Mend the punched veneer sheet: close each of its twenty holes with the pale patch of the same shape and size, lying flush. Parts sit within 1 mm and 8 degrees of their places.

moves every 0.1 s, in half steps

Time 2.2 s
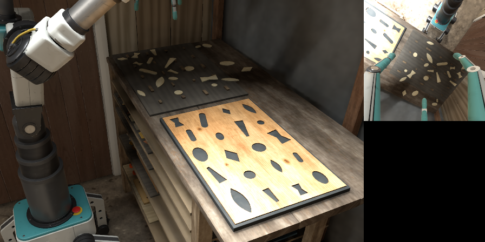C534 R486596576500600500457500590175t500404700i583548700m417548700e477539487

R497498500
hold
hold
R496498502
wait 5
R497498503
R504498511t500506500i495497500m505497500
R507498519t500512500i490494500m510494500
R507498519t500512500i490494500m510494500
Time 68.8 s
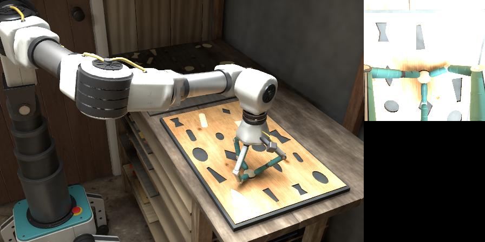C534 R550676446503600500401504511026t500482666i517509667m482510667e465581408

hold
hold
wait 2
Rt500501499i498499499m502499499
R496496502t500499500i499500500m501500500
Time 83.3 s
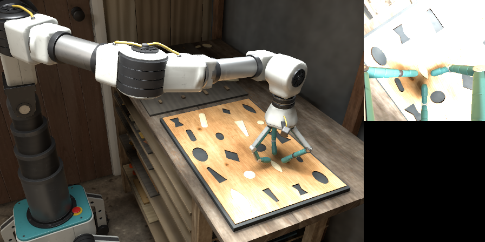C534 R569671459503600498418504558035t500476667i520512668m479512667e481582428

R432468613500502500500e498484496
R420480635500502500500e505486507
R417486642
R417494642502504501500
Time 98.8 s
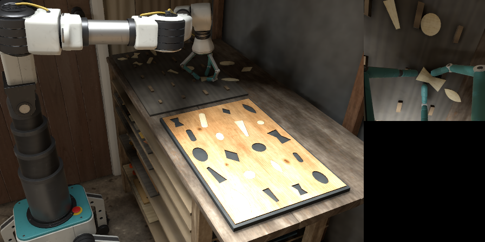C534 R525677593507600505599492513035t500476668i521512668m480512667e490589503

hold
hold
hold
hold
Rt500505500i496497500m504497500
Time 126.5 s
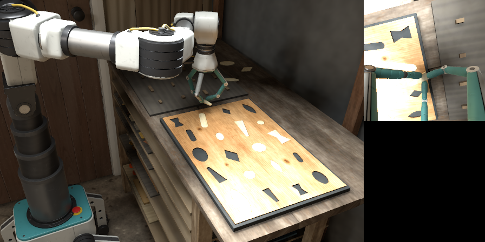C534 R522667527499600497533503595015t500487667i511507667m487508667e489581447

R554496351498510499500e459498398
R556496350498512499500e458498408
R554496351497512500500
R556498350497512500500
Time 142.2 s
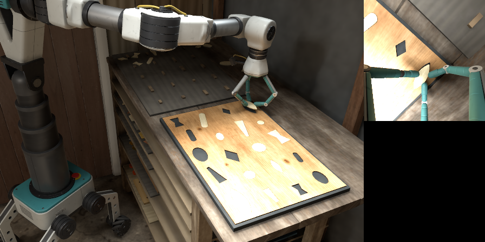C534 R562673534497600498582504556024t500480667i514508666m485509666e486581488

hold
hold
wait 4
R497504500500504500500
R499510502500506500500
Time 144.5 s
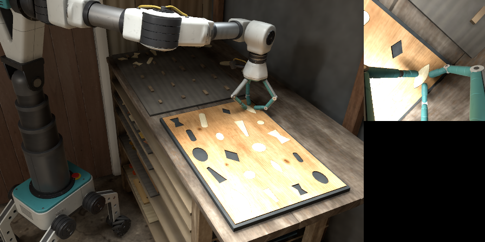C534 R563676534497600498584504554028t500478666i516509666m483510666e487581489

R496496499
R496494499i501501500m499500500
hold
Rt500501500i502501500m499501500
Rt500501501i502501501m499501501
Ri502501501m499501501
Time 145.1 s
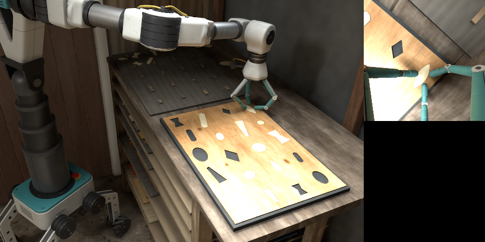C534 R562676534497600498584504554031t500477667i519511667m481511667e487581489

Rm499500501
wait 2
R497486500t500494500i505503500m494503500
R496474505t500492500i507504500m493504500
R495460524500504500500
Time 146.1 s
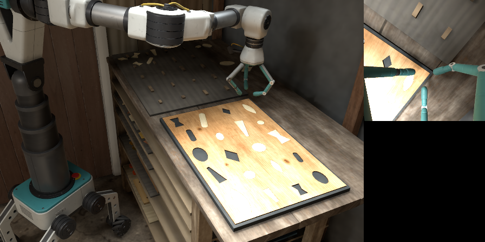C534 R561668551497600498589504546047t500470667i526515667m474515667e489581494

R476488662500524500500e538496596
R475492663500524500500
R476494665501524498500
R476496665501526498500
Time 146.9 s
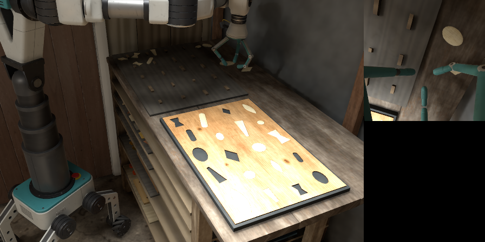C534 R554668608496600498598504518047t500470667i526515667m474515667e499582534

R476506659501524498500e487508653
R478514642501518498500
R480522618501512498500
R486530580
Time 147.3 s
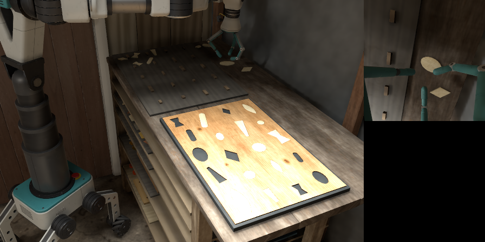C534 R551671632496600499600505508047t500470667i526515667m474515667e496583558

R491532547
R494528519
R496518505
R496510499
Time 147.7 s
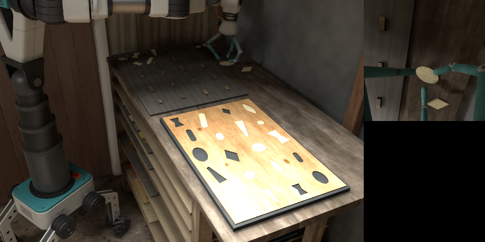C534 R550676636496600499600504508047t500470667i526515667m474515667e494587566

hold
hold
hold
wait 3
R496502499
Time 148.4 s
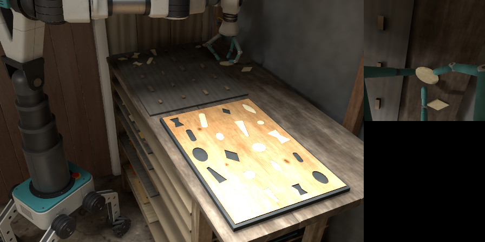C534 R550676636496600499600504508047t500470667i526515667m474515667e494587566

R494510498501502498500
R494516498
R494518498
R493514499
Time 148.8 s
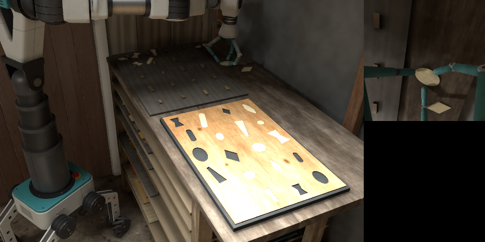C534 R550679636497600500600503507047t500470667i526515667m474515667e494588565

R493508499
R496502499
hold
hold
hold
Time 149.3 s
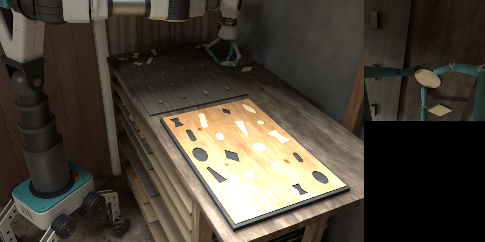C534 R550681636497600500600503507047t500470667i526515667m474515667e494589565

hold
Rt500503500i498499500m502499500
R496498499t500505500i496498500m504498500
Rm504498500
Rt500505500i500501500m500501500
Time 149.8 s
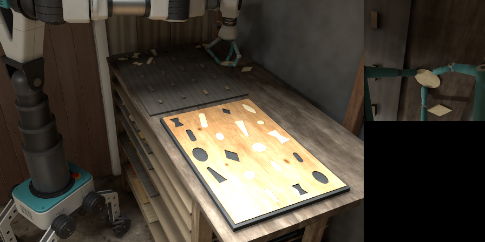C534 R550681636497600500600503507043t500474667i525514668m475514668e494589565

hold
Rt500499500i499500499m501499499
Rt500500499i496497498m505497498
Rt500503498i493495497m507495497
Rt500506497i491495496m509495496
hold
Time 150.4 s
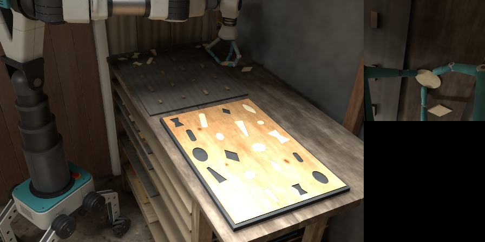C534 R550681636497600500600503507042t500476666i525514667m475514667e494589565

Rt500506498
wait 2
R496490499t500505498i492496497m508496497
R497478497t500504498
R495456490500502500500t500504499i493497498
R493438475500506500500m507497498e512468465
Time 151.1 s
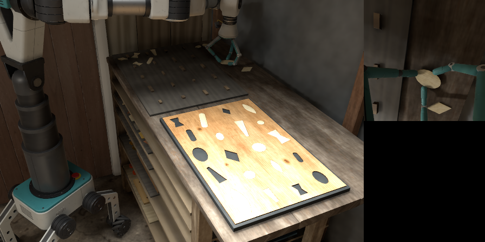C534 R550678636497600500600503507042t500476666i525514667m475514667e494588564

R482436432500516500500
R475444386500526500500t500503499
R468460351500534500500
R464474340500538500500
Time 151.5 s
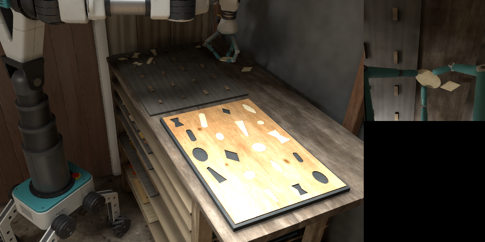C534 R547669620497600500600503494042t500476667i525514667m475514668e499582542

R463486338499540502500e492488332
R461492340499540502500i494497498
R463496338499540502500
R461498337499540502500
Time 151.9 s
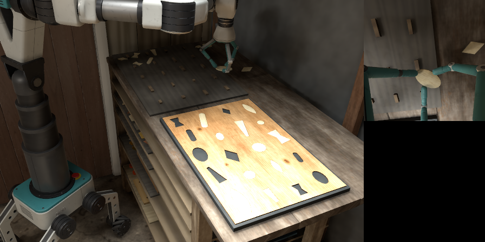C534 R541667592498600501596502471042t500476667i525514667m475514668e496580512

R463498338499540502500
R463496338499540502500
R464496340499540502500
R464496340500540503500
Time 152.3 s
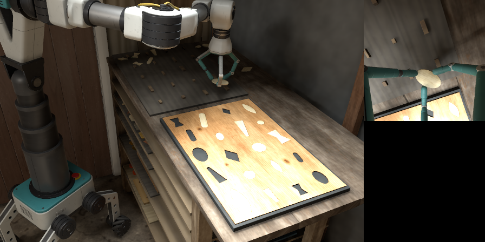C534 R535667564498600501586502449042t500476667i526514668m475514668e486580487

R463498338500538503500e415500381
R463498338499538502500e408500389
R461498340500538500500e400506395
R463496341500540500500
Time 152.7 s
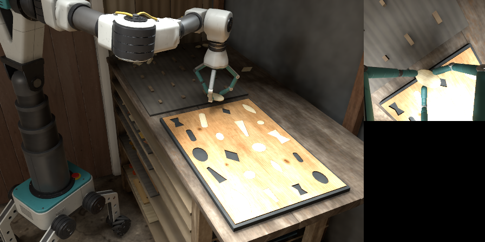C534 R529667536498600502572503430042t500476667i526514668m475514668e469580466

R461498340500540500500
R463498338499540502500e398496428
R463498338499540502500e399496436
R466498338499538502500e400500445
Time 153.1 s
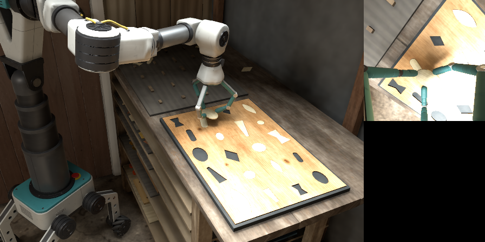C534 R523667509498600503553503415042t500476667i526514668m475514668e450580452

R464498337499536502500e403498453
R463502341499530502500e411500462
R469502359499522502500e424498471
R473506381500514500500e445500481
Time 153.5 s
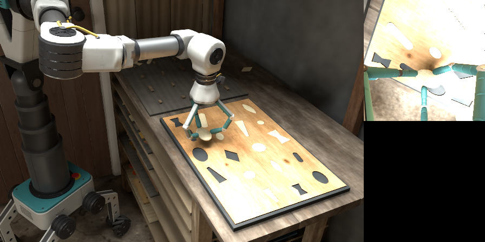C534 R517668481498600503536504407042t500476667i526514668m475514668e433579444

R481512418500508500500e467502490
R487518451e485506495
R494520479497502500500
R497516495
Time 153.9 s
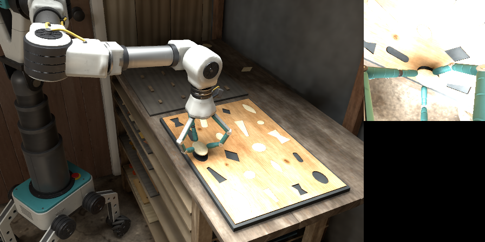C534 R515671470498600504532504405042t500476667i526514668m475514668e428580443

hold
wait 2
R499498502i493498498m506498498
hold
hold
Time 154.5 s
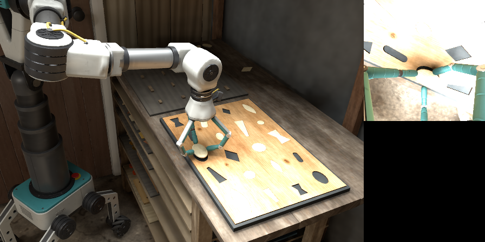C534 R515672470498600503532503405042t500476667i525514668m475514668e428579443

hold
R500498506
hold
R500498506
hold
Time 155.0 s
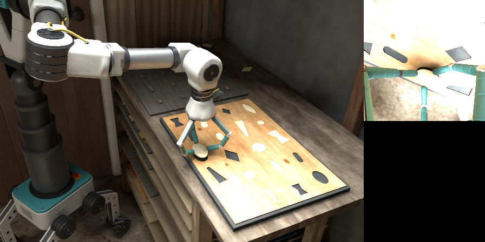C534 R515672470498600503532503405042t500476667i525514668m475514668e429579443

R499498502501500498500
R499498502
hold
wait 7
R499504502500498500500
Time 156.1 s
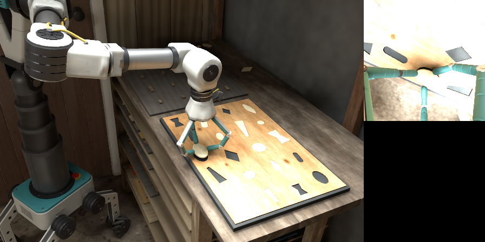C534 R515672470499600503532504405042t500476667i525514668m475514668e428580443

R499512502
R500516503
R500514503
R497510503
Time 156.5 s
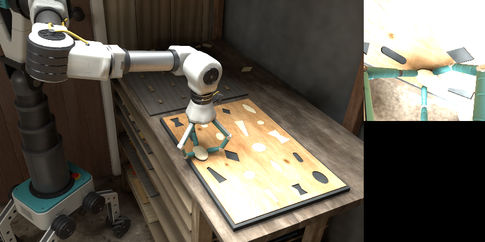C534 R515675470499600504533504406042t500476667i525514668m475514668e429580443

R497506503
hold
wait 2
Rt500501500i496499499m503499499
R499498502t500499500i500500501m500500501
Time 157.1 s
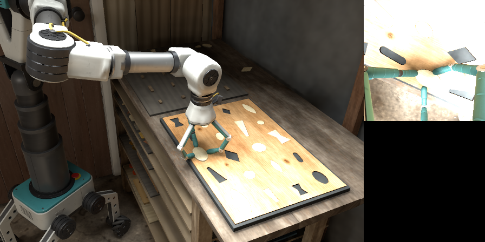C534 R515676470499600503533504406042t500476667i525514668m475514668e429580443

Ri501500500m499500500
Rt500498500i502501501m498501500
Rt500497500i503502504m497502503
Rt500498500
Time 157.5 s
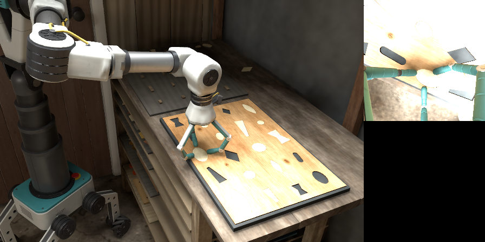C534 R515676470499600503533504406045t500473667i526515669m474515669e429580443

Ri503502505
Rm498501502
Ri504502504m498501502
R499500502i505502504m498501502
hold
Ri506503504m498501502
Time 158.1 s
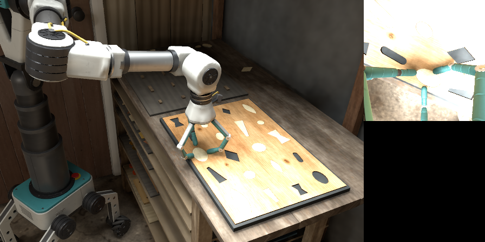C534 R515675471499600503533503406047t500473667i526515671m473516671e429580443

hold
Rm498501501
Ri506503503
hold
Ri507503504
hold
R500496500t500504501i497499497m505498497
R500486500i491495496m510494496
R501474511500496503500t500505500i490495496
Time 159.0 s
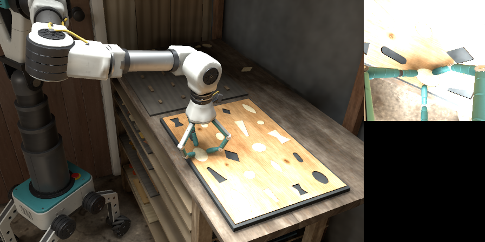C534 R515674470499600504533504406036t500477668i522512668m479512668e429580443

R503462537499490502500t500504499i498499497m501499498e519498506
R506462576500480500500t500511495i492496495m508496495e533500510
R513470620500472500500t500501499i497498499m503499499e555504519
R518478648500464500500t500503498i492495498m508496498e580502530
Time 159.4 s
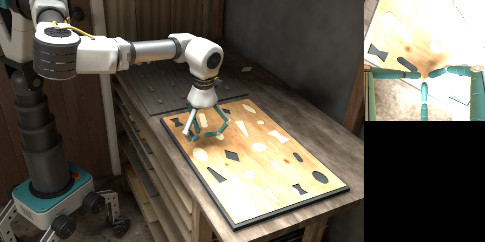C534 R517669484499600503544504410022t500483665i515509665m485509665e432579444

R519486665498460499500t500495503i503501503m497501503e592504537
R516492668498458499500i503502502e598504545
R512494666500456500500e605502553
R509496667500456500500e605502559
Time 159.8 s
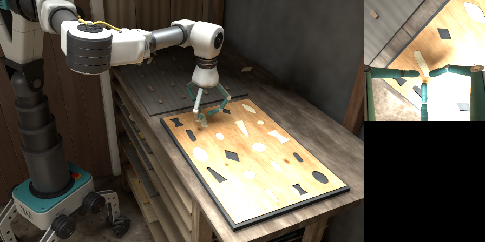C534 R520667512498600502565503424027t500480667i517510667m482510667e449580451

R504496667500456500500e604504566
R498498667500456500500e602508575
R491498667500456500500
R485498667500456500500
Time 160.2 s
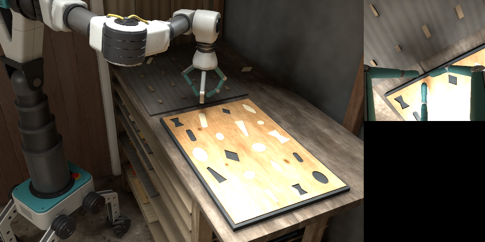C534 R520668541498600500583502444028t500480667i517510667m482510667e467580464

R476496665501456498500
R465498663503456500500
R458498659503454500500
R448498658502454501500
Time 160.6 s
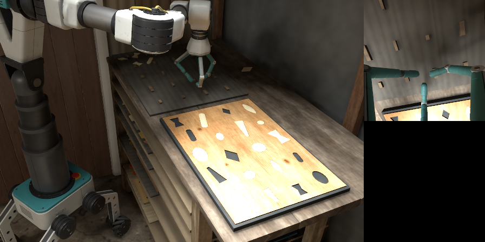C534 R515668569497600500595502468028t500480667i517510667m482510667e482580481

R440496655500454500500
R430496651500456500500
R423496647502456501500e550500620
R415496644502456501500e543496624
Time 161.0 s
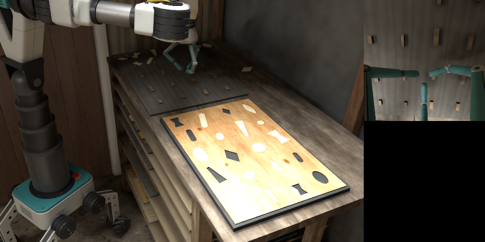C534 R503668595497600499600503494028t500480667i517510667m482510667e493581503

R411496640502456501500
R406498636502456501500
R400498633502458501500
R397500631502462501500
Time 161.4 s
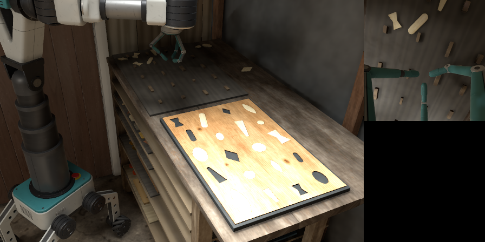C534 R488668618497600498598504520028t500480667i517510667m482510667e499581526

R392504628502468501500e500508640
R398508618502474501500e492508631
R408510603503482500500e487506616
R430516577
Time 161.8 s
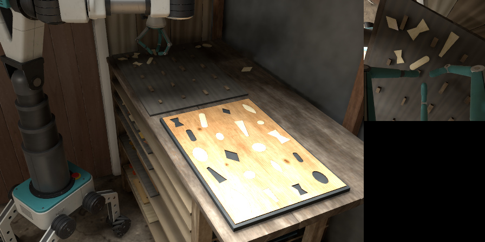C534 R471669638497600498594504535028t500480667i517510667m482510667e498582550

R453522552503496500500
R472524529
R485520511500498500500
R493512502
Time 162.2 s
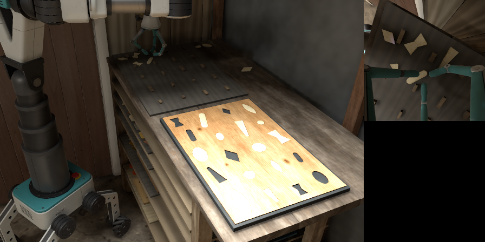C534 R466673644497600498593504536028t500480667i517510667m482510667e496584559

hold
R498500499
hold
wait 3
R494498498
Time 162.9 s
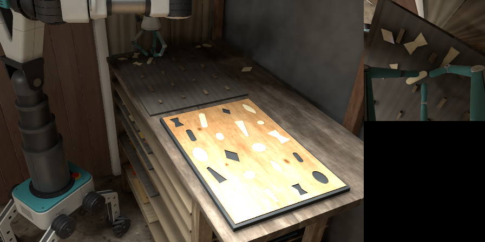C534 R467674644497600498593504536028t500480667i517510667m482510667e496585559

hold
hold
hold
R498498499
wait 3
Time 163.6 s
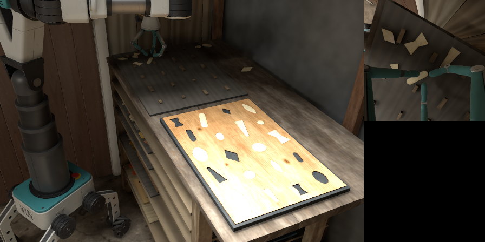C534 R466674643497600498593504536028t500480667i517510667m482510667e496585559

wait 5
R497506497
R495514496503500500500
R495522496
R497522497
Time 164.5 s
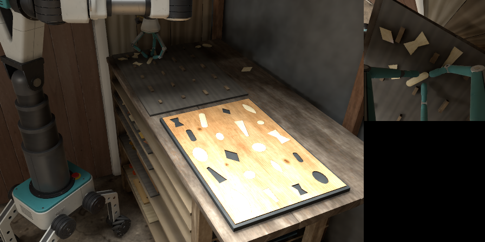C534 R466677643497600499593503536028t500480667i517510667m482510667e496586558

R497516500500500500500
R497510500
R497504500
hold
hold
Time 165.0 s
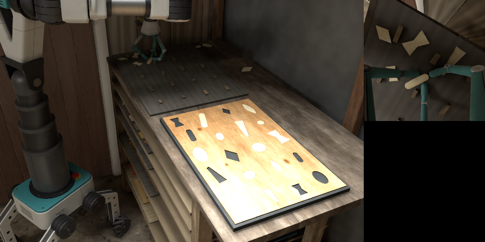C534 R466679643497600499593504536028t500480667i517510667m482510667e496587558

Rt500505500i496498500m504498500
hold
Ri496498500m504498500
Rt500504501i496498501m504498501
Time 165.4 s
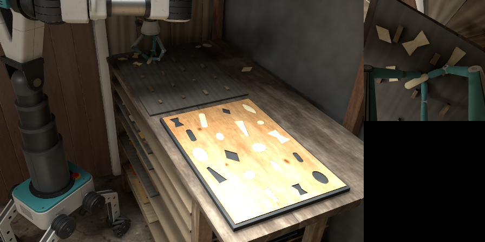C534 R466679643497600499593504536019t500485667i513508667m486508667e496587558

Rt500499501i496498501m500500501
Rt500501499i499499499m502499499
Rt500503497i496498496m505497496
Ri498498497m505498497
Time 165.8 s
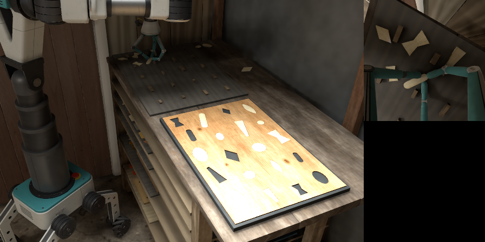C534 R466679643497600499593504536016t500485666i511507666m487508667e496587558

Rt500504499i497498499m505497498
Rt500504499
Rt500505498i496498499m506496497
Ri495497498m507495496
Rt500506497i494497498m507494496
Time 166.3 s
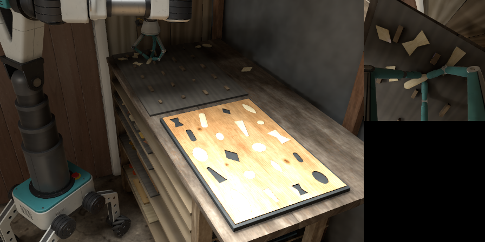C534 R466679643497600499593504536016t500486667i511507666m487508667e496587558

hold
R497494500t500505497i496498498
R497486500t500505498i497498499m505495497
R501470493t500504498i498499499m504495497
